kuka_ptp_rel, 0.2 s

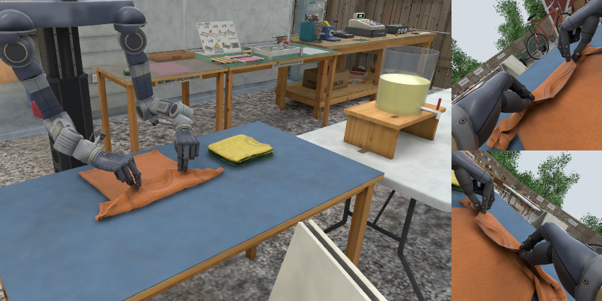R joints -68 18 81 94 37 -56 -57, 539 -73 51, 37 32 -87, 77 41 48, 0, tips 16 37 126, 24 50 126, 7 50 126, -10 41 57, -22 41 51. L joints 69 12 -75 96 46 -41 -32, 535 108 49, 38 -30 -88, -79 39 -47, 0, tips 15 -43 125, 25 -48 125, 7 -50 127, -9 -41 57, -22 -41 52. Torso joints 565. Base. Camera 1480 -600 639, -66 63 -41, 68 73 3

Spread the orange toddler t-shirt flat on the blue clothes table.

R: PTP_REL {A1 6.27, A2 6.39, A3 -4.85, A4 1.76, A5 -11.30, A6 -7.30, A7 6.06}
R: SET_ring({ring_x 0.9, ring_y 1.3, ring_z -0.8})
L: PTP_REL {A1 -8.63, A2 6.84, A3 4.58, A4 1.53, A5 -5.49, A6 -4.93, A7 14.29}
L: GRIP(0.2)
L: SET_ring({ring_x -1.0, ring_y -0.8, ring_z -0.4})
L: SET_little({little_x -0.3, little_y -1.1, little_z -1.0})
